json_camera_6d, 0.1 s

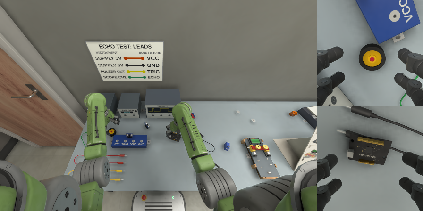R 112 183 781, 1 62 78, 99 10 -9, 80, tips 18 -48 147, 18 48 147, -18 48 147, -18 -48 147. L -297 136 778, 0 62 79, -50 68 -54, 67, tips 19 42 146, 18 -41 147, -18 -42 147, -18 42 147. Base. Head 0 52. Camera 1594, 0 -62 -79
{"right": {"position": [0.112, 0.183, 0.781], "rotation": [0.127, -0.778, 0.615, 0.992, 0.095, -0.085], "gripper": 0.080, "thumb": [0.018, -0.048, 0.147], "index": [0.018, 0.048, 0.147], "middle": [-0.018, 0.048, 0.147], "ring": [-0.018, -0.048, 0.147]}, "left": {"position": [-0.297, 0.136, 0.778], "rotation": [0.867, 0.391, -0.307, -0.497, 0.682, -0.537], "gripper": 0.067, "thumb": [0.019, 0.042, 0.146], "index": [0.018, -0.041, 0.147], "middle": [-0.018, -0.042, 0.147], "ring": [-0.018, 0.042, 0.147]}, "base": [0.000, 0.000, 0.000], "head": [0.000, 0.902]}

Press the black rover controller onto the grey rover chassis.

{"right": {"position": [0.105, 0.188, 0.783], "rotation": [0.135, -0.778, 0.614, 0.991, 0.105, -0.086], "gripper": 0.080, "thumb": [0.018, -0.047, 0.147], "index": [0.018, 0.048, 0.146], "middle": [-0.018, 0.047, 0.147], "ring": [-0.018, -0.048, 0.147]}, "left": {"position": [-0.297, 0.136, 0.779], "rotation": [0.867, 0.391, -0.307, -0.497, 0.682, -0.536], "gripper": 0.067, "thumb": [0.019, 0.041, 0.147], "index": [0.018, -0.042, 0.147], "middle": [-0.018, -0.042, 0.147], "ring": [-0.018, 0.042, 0.147]}, "base": [0.000, 0.000, 0.000], "head": [0.000, 0.902]}
